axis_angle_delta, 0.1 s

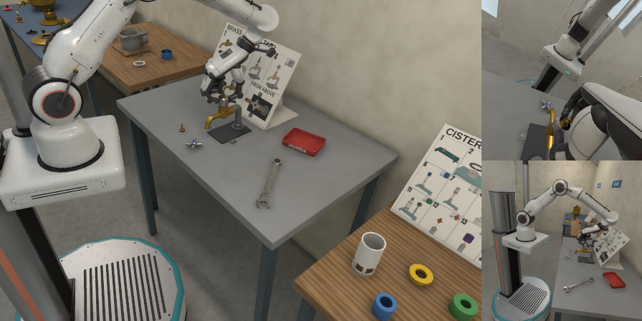R 538 147 973, -3 0 -100, -100 -2 3, 19, tips 24 36 155, 25 90 156, 9 62 105, -14 57 94, -30 56 84. Base. Camera 223 -875 1570, 28 73 -62, 94 -33 4

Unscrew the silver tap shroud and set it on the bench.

position: 0.0 -0.1 0.0; rotation: 0.00 0.00 1.00 20.0; gripper: 0.2; thumb: 0.1 0.9 -0.3; index: 0.1 -0.6 -0.3; middle: 0.0 -0.1 -0.5; ring: 0.0 0.0 -0.4; little: 0.1 0.1 -0.4
base: 0.0 0.0 0.0
